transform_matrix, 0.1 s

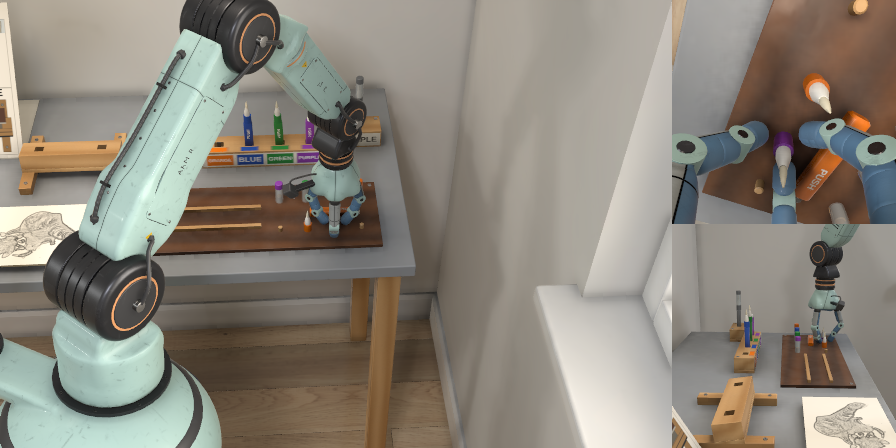R 454 -117 825, 0 0 -100, 92 39 0, 27, tips 0 -22 147, 18 11 147, -19 11 147. Base. Camera -658 -606 2015, 65 29 -70, 41 -91 1
matrix: -0.390 0.921 -0.003 0.454 0.921 0.390 0.005 -0.117 0.005 0.000 -1.000 0.825; gripper: 0.027; thumb: 0.000 -0.022 0.147; index: 0.018 0.011 0.147; middle: -0.019 0.011 0.147
base: 0.000 0.000 0.000

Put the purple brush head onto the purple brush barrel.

matrix: -0.390 0.921 -0.002 0.454 0.921 0.390 0.005 -0.118 0.005 0.000 -1.000 0.825; gripper: 0.017; thumb: 0.000 -0.017 0.147; index: 0.014 0.008 0.147; middle: -0.014 0.008 0.147
